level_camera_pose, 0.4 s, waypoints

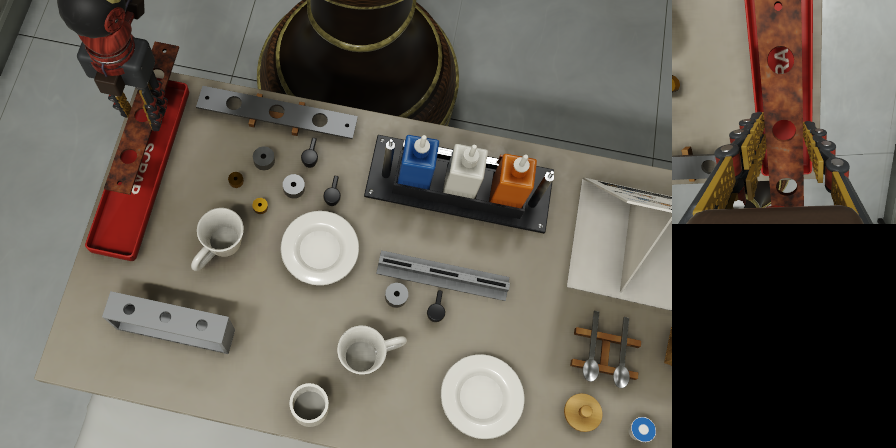R -306 1129 607, 0 100 0, -98 0 22, 41. Camera 1221, 0 94 34, 100 0 0
R424782402500600500402500522041

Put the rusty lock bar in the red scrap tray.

R422785395500600500402500521034
